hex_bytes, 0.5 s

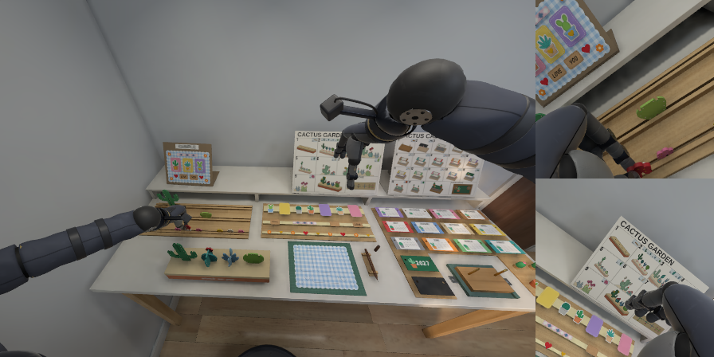R 184 262 339, 0 100 0, 8 0 100, 96, tips 15 -12 123, 21 106 124, 4 106 125, -13 107 122, -28 104 102. L -332 612 413, 0 100 2, 3 2 -100, 0, tips 15 -40 124, 16 -55 125, 6 -45 64, -10 -41 58, -22 -41 52. Base. Head 5 41. Camera 729, 0 66 75, 100 0 0

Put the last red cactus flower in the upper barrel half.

800800800800800800000800800800800800800800800800800800800800800800BADBD56508427A77CDFFF800800800800800800800800800800800800800800800800800800800800
